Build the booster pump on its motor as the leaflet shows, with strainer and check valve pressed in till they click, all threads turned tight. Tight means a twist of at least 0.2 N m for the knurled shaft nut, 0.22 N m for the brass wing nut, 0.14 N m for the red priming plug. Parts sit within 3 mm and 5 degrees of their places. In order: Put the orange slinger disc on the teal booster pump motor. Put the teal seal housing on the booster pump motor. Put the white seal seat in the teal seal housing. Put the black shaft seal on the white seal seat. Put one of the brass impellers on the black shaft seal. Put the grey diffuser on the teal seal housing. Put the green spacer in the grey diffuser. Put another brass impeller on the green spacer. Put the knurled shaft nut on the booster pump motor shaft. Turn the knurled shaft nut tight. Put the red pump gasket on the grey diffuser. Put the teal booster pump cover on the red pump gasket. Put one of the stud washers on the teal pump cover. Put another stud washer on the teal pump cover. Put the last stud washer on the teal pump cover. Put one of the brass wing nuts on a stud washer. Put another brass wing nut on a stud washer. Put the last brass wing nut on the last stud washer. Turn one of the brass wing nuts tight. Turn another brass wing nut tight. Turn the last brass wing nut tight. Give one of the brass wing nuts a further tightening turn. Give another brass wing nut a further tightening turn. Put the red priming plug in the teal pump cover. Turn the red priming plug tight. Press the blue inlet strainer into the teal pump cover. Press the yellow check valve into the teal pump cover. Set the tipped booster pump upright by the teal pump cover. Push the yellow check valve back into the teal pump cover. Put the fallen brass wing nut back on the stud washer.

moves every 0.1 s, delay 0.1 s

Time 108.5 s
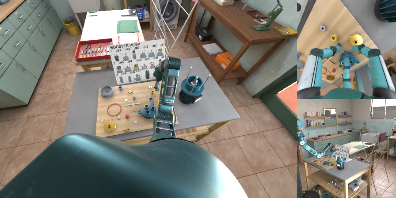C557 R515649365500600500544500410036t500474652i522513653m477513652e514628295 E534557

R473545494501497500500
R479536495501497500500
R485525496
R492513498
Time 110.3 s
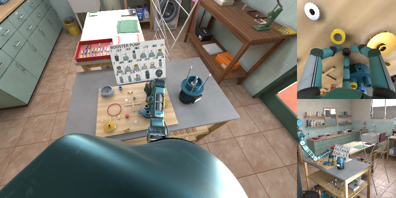C557 R502679363500600500548500412035t500474652i522513653m478513652e507637283 E534557

Rt500505500i495497500m504498500
Rt500505500i495497500m504498500
Rt500505500m504498500
Rt500505500i495497500m504498500
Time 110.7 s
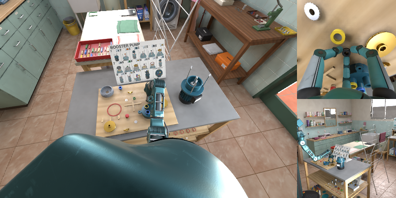C557 R502679363500600500548500412024t500481652i517510653m482511652e507637283 E534557

Rt500501500i499499500m501499500
Rt500503498i494497497m505497497
Rt500507496i490494494m509495495
Rt500509495i488493493m511494494
Ri489494494
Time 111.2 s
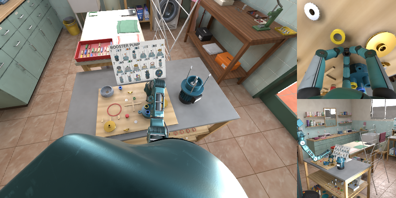C557 R502679363500600500548500412019t500483652i515509652m484509652e507637283 E534557

Rt500508497
hold
hold
R501489500
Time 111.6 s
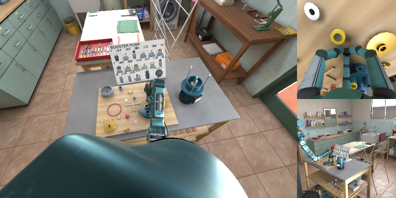C557 R502679363500600500548500412018t500484652i515509652m484509652e507637283 E534557

R504476500
R513463501500502500500
R521456501499504500500
R527453502500506500500
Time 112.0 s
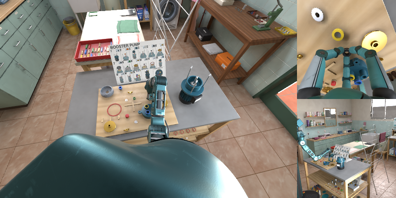C557 R505670362500600500547500412018t500484652i515509652m484509652e508636285 E534557

R531453502500507500500
R533453501499507500500
R533453502499506500500
R533454502500507500500
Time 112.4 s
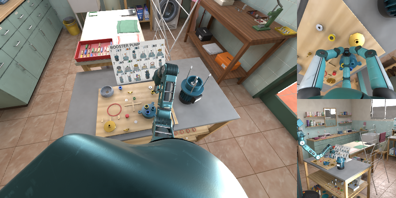C557 R517650363500600500538500408018t500484652i515509652m484509652e514630293 E534557

R534455502500507500500
R534455502499507500500
R534455501499507500500
R533453501500508500500
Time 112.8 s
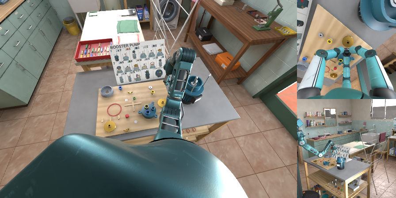C557 R531631364500600500529500404018t500484652i515509652m484509652e523619302 E534557

R533455502500509499500
R539465503500510499500
R547478505500511500500
R552492506500512500500
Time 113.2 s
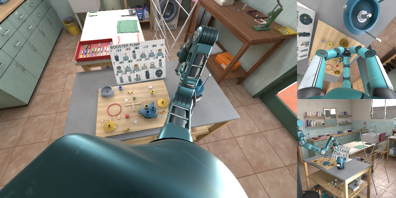C557 R547613365500600500516500401018t500484652i515509652m484509652e533606309 E534557

R551501506500511500500
R541505505500508499500
R529505504500506499500
R514504502
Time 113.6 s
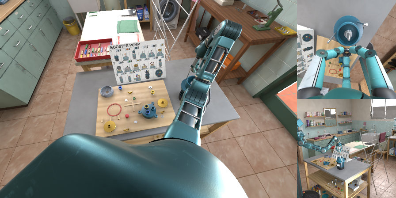C557 R567611367499600499501499400018t500484652i515509652m484509652e543598308 E534557

hold
hold
hold
hold
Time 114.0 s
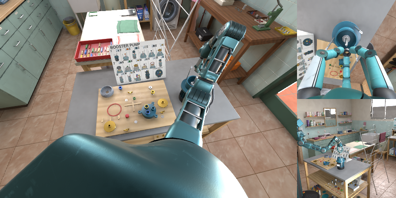C557 R571612368500600499498499400018t500484652i515509652m484509652e545598308 E534557

R500511500
R500522500
R500526500
R500523501
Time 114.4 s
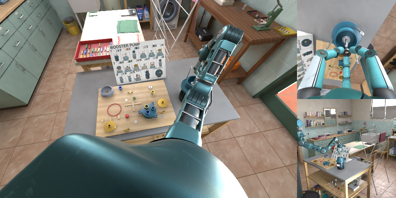C557 R571617368500600499498499400018t500484652i515509652m484509652e544601307 E534557

R500518500
R499512500501500500500
R500506500
hold
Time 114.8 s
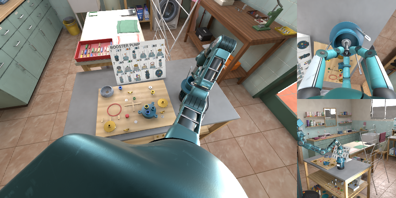C557 R571625368500600500498500400018t500484652i515509652m484509652e543605304 E534557

hold
hold
R499509500t500508496m510495496
R499519500
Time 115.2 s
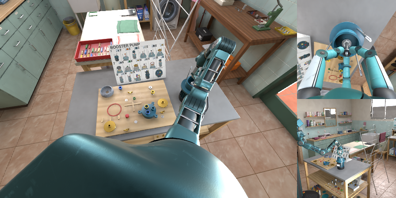C557 R571625368500600500498500400018t500484652i515509652m484509652e543606304 E534557

R500526500
R501526500
R500521500
R500513500
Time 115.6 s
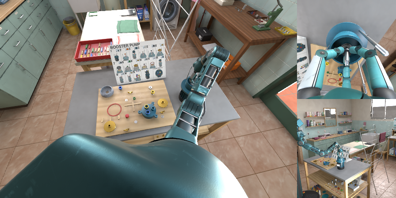C557 R571636368500600500498500400018t500484652i515509652m484509652e541611301 E534557

R500506500
R500502500
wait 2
Rt500504499i495497498m505498498
Rt500501500i499500500m501500500
Rt500499500i501500500m499500500
Rt500498500i501501500m498501500
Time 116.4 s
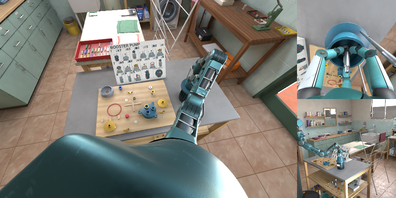C557 R571638368500600500498500400020t500483653i516509653m484509652e541612301 E534557

Rt500498499
Ri501501500
hold
Ri502501500m498501500
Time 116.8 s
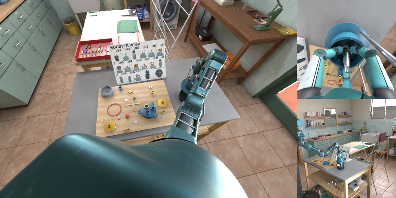C557 R571638368500600500498500400022t500481652i516509652m483510652e541612301 E534557

R500495500
R500486500
R500473500
R500462500
R500457500t500499501m501500500
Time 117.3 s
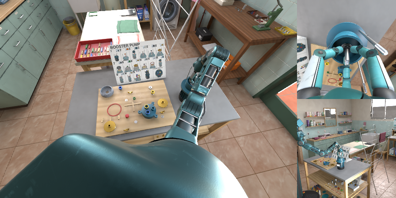C557 R571632368500600500498500400024t500481652i518510652m482511652e542610302 E534557

R500457499
R500463499
R500472500
R500483500
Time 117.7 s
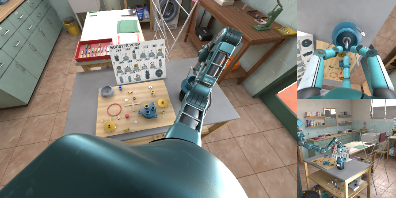C557 R571617368500600501498501400025t500480652i518510652m482510652e545600307 E534557

R500493500
hold
R500500500
hold
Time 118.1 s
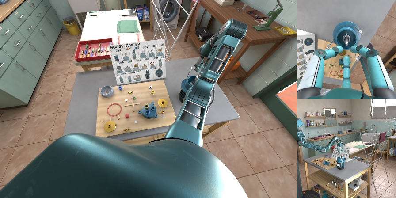C557 R571610368500600500498500400025t500480653i518510652m482510652e545597308 E534557

Rt500496501i503502501m497502501
Rt500481505i516509505m484509505
Rt500461505i536521505m464521505
Rt500448500i547527500m453527500
Rt500455495i541524495m459524495
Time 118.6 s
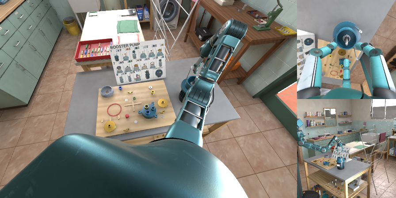C557 R571610368500600500498500400076t500453658i540523658m460523658e545597308 E534557

Rt500472494m475515494
hold
Rt500496499m496502499
hold
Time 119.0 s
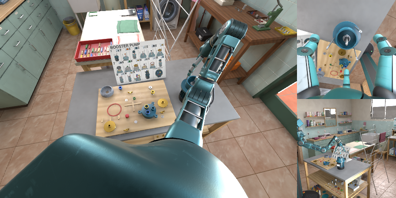C557 R571610368500600500498500400148t500416652i572542653m428542652e545597308 E534557

hold
hold
R495499500t500509500i495497500m505497500
R489498500t500513500i490494500m510494500
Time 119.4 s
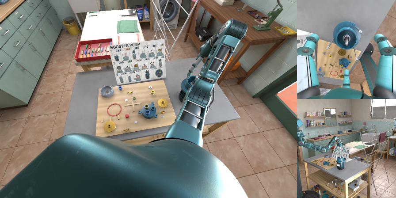C557 R570610368500600500498500400148t500416652i573542652m427542652e545597308 E534557

R483497500t500512500i489494500m510494500
R480497500t500508500i490494500m509495500
R476496500500499500500t500505500i490494500m510494500
R472496500499498500500t500504500i490494500m510494500
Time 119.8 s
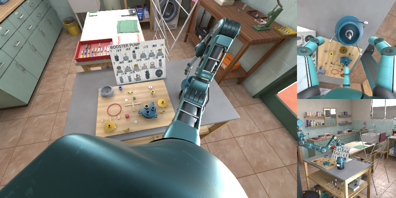C557 R563609368500600501498501400123t500430653i560535652m439535653e542599309 E534557

R470498499499498500500t500505500i490494500m510494500
R469499499500498500500t500507500i490494500m510494500
R469500500500497500500t500508500i490494500m510494500
R470502500500496501500t500508500i490494500m510494500
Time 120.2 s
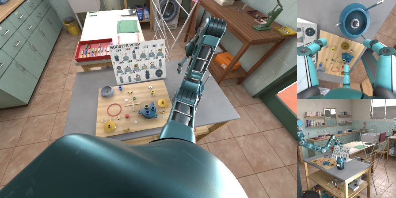C557 R550608368501600501502501400100t500437653i548528652m451528653e535601311 E534557

R470505500500496501500t500508500i490494497m510494498
R470506499500496500500t500509500i490494492m510494493
R471508499499495500500t500509500i490494488m510494489
R473511498499494500500t500510500i489494487m511494486
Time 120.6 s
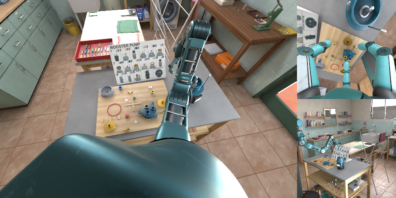C557 R537611367500600500508500400073t500447653i535520648m464521649e528605311 E534557

R480518496500495500500t500512493i490494491m510494490
R488525495500496500500t500512489i491495495m509495494
R494528494500496501500t500511485i498499498m502499498
R496529494500497501500t500511489i497498499m504498499
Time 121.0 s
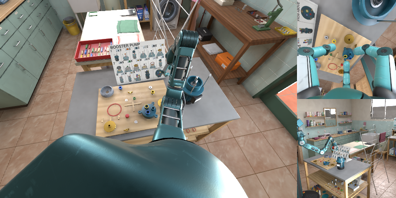C557 R530619366501600500515500401045t500462645i523513637m476514637e523612309 E534557

R497530494500498500500t500510494i498499500
R496530494500497500500t500508498
R496530494500497500500t500500503i499500500
R496530494500498500500t500496502i496498498m504498498
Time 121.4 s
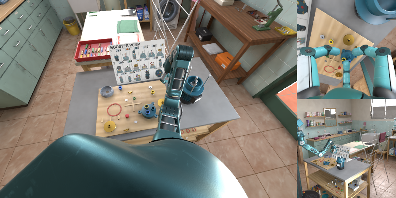C557 R528632363500600500519500402034t500474636i521512636m478512636e521620302 E534557

R496530494500498500500t500497499i499500500m500500501
R497530494500497500500t500504498m500500501
R497530494500497500500
R498530494500498500500
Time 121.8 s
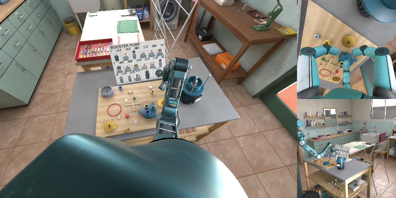C557 R527643361500600500522500402034t500471637i520512636m480512636e519628295 E534557

R497530494500498500500
R497530494500498500500
R497529494500498500500
R497529494501497500500
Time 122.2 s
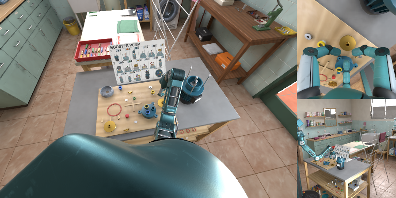C557 R526657358500600500525500403032t500475637i520512636m479512637e517634288 E534557

R497529494
R497528494500498500500
R498524495500498500500
R498519496500498500500
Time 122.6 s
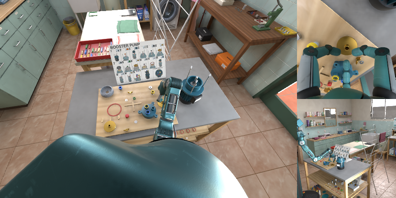C557 R524669356500600500529500404032t500475637i520512636m479512637e515638281 E534557

R499515497
R499511498
hold
hold
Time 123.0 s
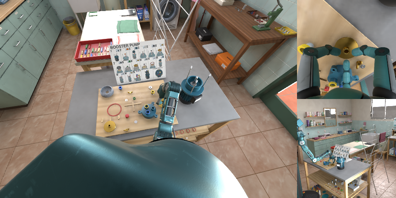C557 R524675355500600500530500405032t500475637i520512636m479512637e514640278 E534557

hold
R500500500
R500501500
R500508500
R500515500
R500516500
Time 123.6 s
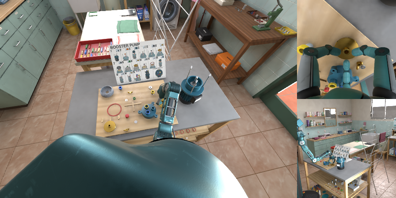C557 R524676355500600500530500405032t500475637i520512636m479512637e514640277 E534557

R500512499
R500506499
R500502500
hold
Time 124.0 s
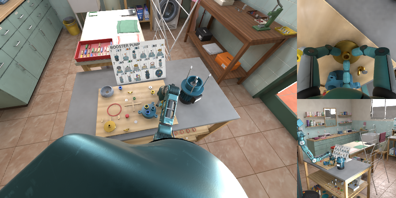C557 R524681355500600500530500405031t500475636i520512636m479512636e514641276 E534557

hold
R500502500t500504500i496498500m504498500
hold
Rt500504500i496498500m504498500
Rt500504500i496498500m504498500
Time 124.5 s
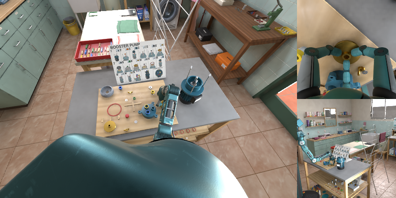C557 R524681355500600500530500405026t500478636i518510636m482511636e514641276 E534557

Ri496498500m504498500
Rt500503500i496498500m500500501
Rt500504500i501500500
Rm499501500
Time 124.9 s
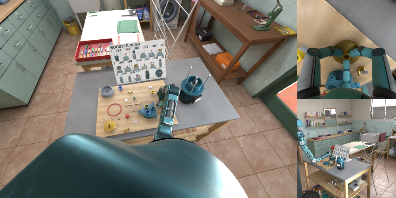C557 R524681355500600500530500405019t500482636i515509636m484509636e514641276 E534557

Rt500501499i497498498m503498498
Rt500504497i491495495m509495495
Rt500507495i486492491m514492491
Rt500508495i486492491m514492491
Rt500508495i487493491m513493491
hold
Ri487493491
Ri487493491
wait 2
R500494500
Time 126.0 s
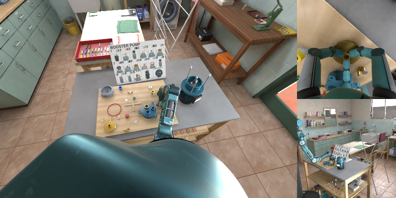C557 R524682355500600500530500405016t500484635i514508636m485509635e514641276 E534557

R500486500
R502473502
R503462502
R506451504500501500500
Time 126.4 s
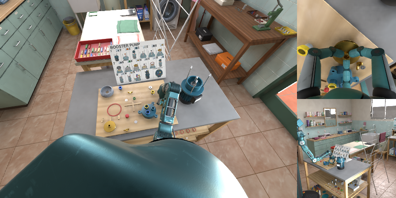C557 R524674355500600500530500405016t500484635i514508636m485509636e514640277 E534557

R508446506500503500500
R511444507500503500500
R512445507499503500500
R514445508499504500500
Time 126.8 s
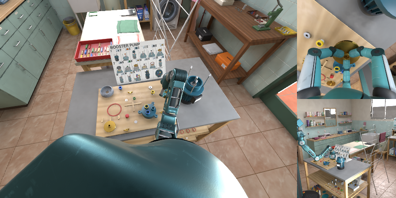C557 R528651357500600501527500404016t500484635i514508636m485509636e518634287 E534557

R515445509500504500500
R516446509500504500500
R518448510500504500500
R523450510500505500500
